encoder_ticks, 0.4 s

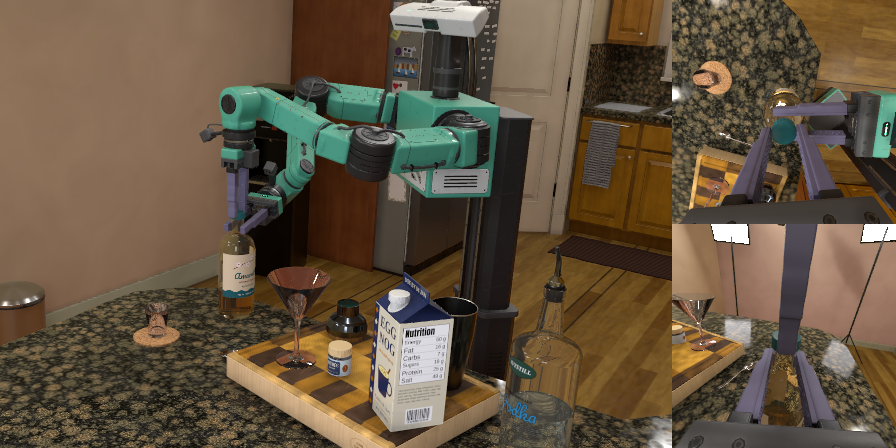R joints 99 22 -123 104 147 32 134, 551 117 201, 59 79 -18, 80 -60 0, 28. L joints 86 25 -72 78 83 -105 -164, 550 116 239, 0 0 -100, -59 -81 0, 32. Torso joints 898. Camera 759 1746 707, -24 -93 -29, -97 24 5
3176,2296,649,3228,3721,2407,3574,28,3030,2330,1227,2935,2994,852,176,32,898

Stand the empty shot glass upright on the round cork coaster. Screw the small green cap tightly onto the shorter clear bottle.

3171,2301,653,3225,3701,2393,3583,60,3030,2329,1223,2936,2991,853,166,60,898
